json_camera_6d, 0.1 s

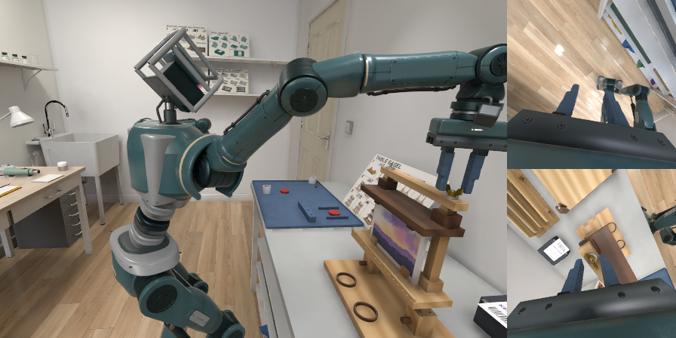R 379 30 477, -4 96 28, -96 -11 26, 30. L -251 -16 1291, -4 96 27, 64 23 -74, 46. Base. Camera 514, 3 -96 -28
{"right": {"position": [0.379, 0.030, 0.477], "rotation": [-0.286, 0.258, -0.923, -0.958, -0.114, 0.265], "gripper": 0.030}, "left": {"position": [-0.251, -0.016, 1.291], "rotation": [0.770, -0.143, 0.622, 0.637, 0.230, -0.736], "gripper": 0.046}, "base": [0.000, 0.000, 0.000]}

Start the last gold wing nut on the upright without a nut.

{"right": {"position": [0.380, 0.014, 0.472], "rotation": [-0.286, 0.258, -0.923, -0.958, -0.114, 0.265], "gripper": 0.030}, "left": {"position": [-0.251, -0.017, 1.291], "rotation": [0.770, -0.143, 0.622, 0.637, 0.230, -0.736], "gripper": 0.046}, "base": [0.000, 0.000, 0.000]}
